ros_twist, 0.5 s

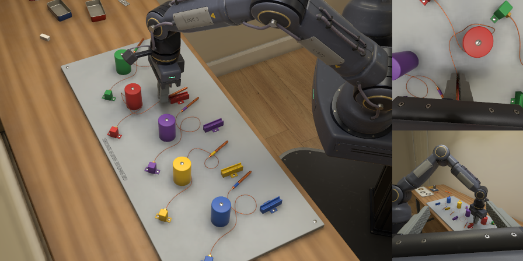R 369 -131 324, 8 99 -7, 98 -6 19, 110. L 547 186 28, 5 6 -100, 51 -86 -2, 5. Camera 292 1122 993, 12 -65 -75, -98 -19 1

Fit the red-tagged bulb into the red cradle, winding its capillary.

right_twist: {linear: {x: 0.000, y: -0.001, z: 0.000}, angular: {x: 0.00, y: 0.00, z: 0.00}}
right_gripper: {position: 0.110}
left_twist: {linear: {x: -0.016, y: -0.005, z: -0.003}, angular: {x: 0.27, y: -0.49, z: 0.11}}
left_gripper: {position: 0.000}
